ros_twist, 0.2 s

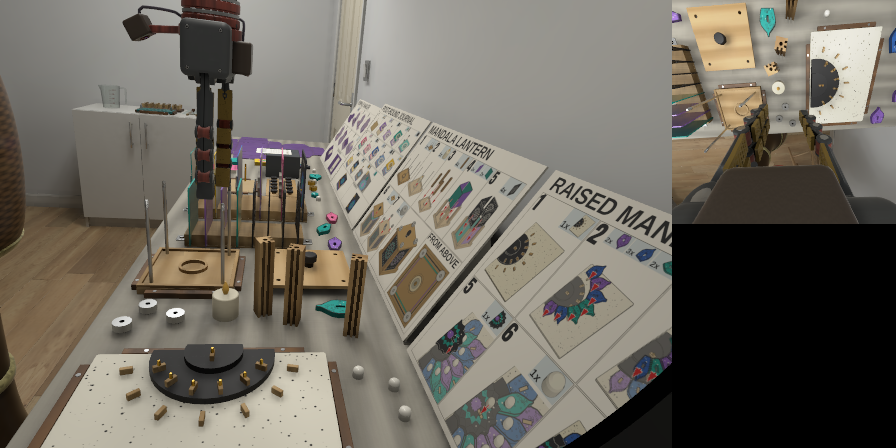R 641 -46 214, -2 -1 -100, 33 -95 0, 50. Base. Camera 906 -538 359, -18 92 -34, 97 22 9

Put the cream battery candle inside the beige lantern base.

twist: {linear: {x: 0.057, y: 0.077, z: -0.178}, angular: {x: 0.01, y: -0.03, z: 0.10}}
gripper: {position: 0.050}
cmd_vel: {linear: {x: 0.000, y: 0.000}, angular: {z: 0.00}}
